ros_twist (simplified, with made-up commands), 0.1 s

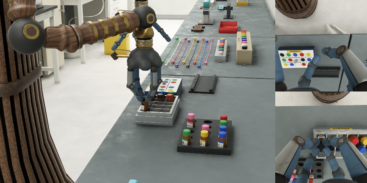R 469 -149 101, 0 0 -100, 76 65 -1, 17, tips 0 -18 178, 18 -1 178, 0 18 179, -18 0 179. L 398 321 173, 1 0 -100, -65 76 0, 12, tips 0 16 179, 146 0 158, 0 -16 179, -146 0 158. Camera 676 -1697 625, -14 94 -31, 99 14 -2

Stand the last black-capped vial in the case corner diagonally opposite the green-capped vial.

right_twist: {linear: {x: 0.000, y: -0.001, z: -0.069}, angular: {x: 0.00, y: 0.00, z: 0.00}}
right_gripper: {position: 0.002}
right_thumb: {thumb_x: 0.000, thumb_y: 0.000, thumb_z: 0.000}
right_index: {index_x: 0.000, index_y: 0.000, index_z: 0.000}
right_middle: {middle_x: 0.000, middle_y: 0.000, middle_z: 0.000}
right_ring: {ring_x: 0.000, ring_y: 0.000, ring_z: 0.000}
left_twist: {linear: {x: 0.000, y: 0.000, z: 0.000}, angular: {x: 0.00, y: 0.00, z: 0.00}}
left_gripper: {position: 0.012}
left_thumb: {thumb_x: 0.000, thumb_y: 0.000, thumb_z: 0.000}
left_index: {index_x: 0.000, index_y: 0.000, index_z: 0.000}
left_middle: {middle_x: 0.000, middle_y: 0.000, middle_z: 0.000}
left_ring: {ring_x: 0.000, ring_y: 0.000, ring_z: 0.000}
